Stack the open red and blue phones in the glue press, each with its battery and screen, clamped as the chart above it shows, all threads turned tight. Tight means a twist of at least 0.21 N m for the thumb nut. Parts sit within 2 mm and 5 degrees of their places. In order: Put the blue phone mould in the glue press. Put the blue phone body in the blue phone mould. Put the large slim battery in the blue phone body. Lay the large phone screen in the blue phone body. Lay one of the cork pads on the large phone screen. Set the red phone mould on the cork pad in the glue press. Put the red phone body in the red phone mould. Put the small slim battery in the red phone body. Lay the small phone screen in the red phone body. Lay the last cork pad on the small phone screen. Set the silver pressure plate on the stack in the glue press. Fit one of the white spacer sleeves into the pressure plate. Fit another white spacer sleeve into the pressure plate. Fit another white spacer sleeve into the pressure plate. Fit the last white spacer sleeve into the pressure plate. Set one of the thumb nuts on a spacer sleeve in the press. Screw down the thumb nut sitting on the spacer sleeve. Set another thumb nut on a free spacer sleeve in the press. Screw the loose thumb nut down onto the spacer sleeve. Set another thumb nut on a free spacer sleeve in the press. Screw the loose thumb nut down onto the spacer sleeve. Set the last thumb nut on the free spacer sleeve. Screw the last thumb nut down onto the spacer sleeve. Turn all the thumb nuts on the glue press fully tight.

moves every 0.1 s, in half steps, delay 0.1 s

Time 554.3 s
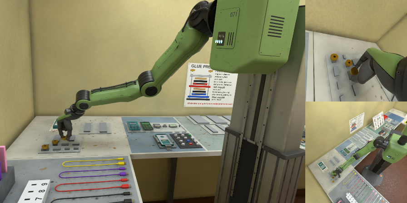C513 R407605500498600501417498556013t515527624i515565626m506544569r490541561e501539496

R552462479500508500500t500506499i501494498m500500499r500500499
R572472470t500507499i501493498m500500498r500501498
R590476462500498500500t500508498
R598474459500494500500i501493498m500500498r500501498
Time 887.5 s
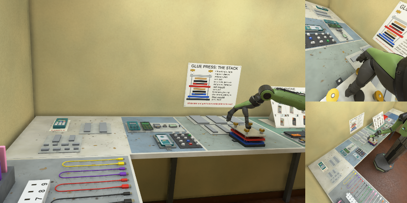C513 R626595559488599492434498575096t516488623i521602625m504606626r488607622e721553532

R493506479506482493500t499517501i500490500m500488499r500488500
R491506475506480493500m500489500r500488500
R493506475506480493500t500513500m500487500r500488500
R499506474508478494500t500507500i501493499m500488500r500488500
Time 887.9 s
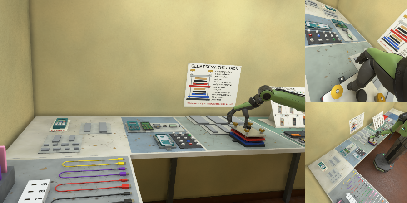C513 R625596555494600495424499565073t515505624i521592626m504594625r488593622e719555528

R504506474508478494500t500503500i500496500m500493500r500494500
R511506475506480495500t501513499i500494500m500499500r500496500
R516508477506482495500t500502500i500498500m500497500r500497500
R520508482506484495500i500496500m500496500r500496500
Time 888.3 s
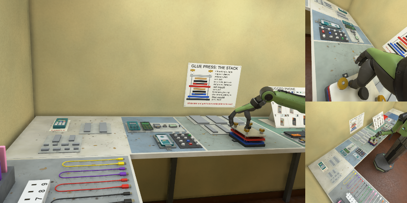C513 R627598550499600500415499553056t515515624i521585626m504587625r488586622e721555523

R521508488506486495500t500505500i500495500
R517506494507488497500t500498500i500497500
R513504499505492498500
R508502503
